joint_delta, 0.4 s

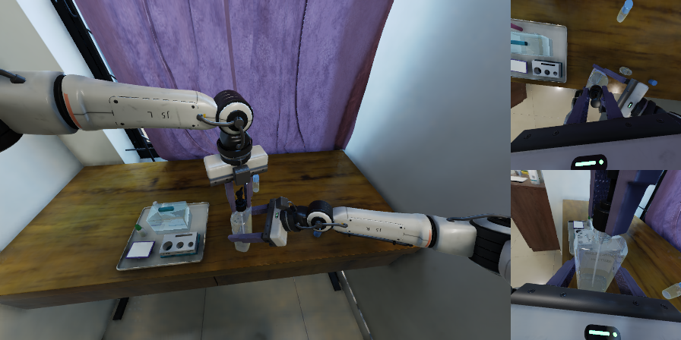R joints 53 45 -86 107 -101 18 -24, 446 18 108, 27 82 -50, 95 -31 0, 78. L joints 107 11 -106 90 -73 78 91, 440 2 226, 0 0 -100, 26 -96 0, 31. Torso joints 381. Base. Head -6 42. Camera 153 -9 607, 74 -8 -67, -10 -99 0

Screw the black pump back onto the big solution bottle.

R501500500499504501496494 L494498495500494494501469 B500500500
